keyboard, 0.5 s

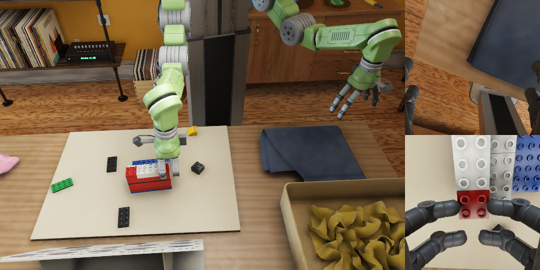R -115 729 592, -3 100 -1, -11 1 99, 26, tips 18 -19 130, 18 22 130, -18 14 128, -18 -14 128. L 486 681 807, 0 100 0, -91 0 -42, 126, tips 18 74 147, 18 -74 147, -18 -74 147, -18 74 147. Base. Camera 824, -2 71 71, 100 2 0

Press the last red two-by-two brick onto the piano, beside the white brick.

R> f6 w1 l2 x15 thumb 0 4 -2 index 0 -7 -3 middle 0 -7 -3 ring 0 6 -3
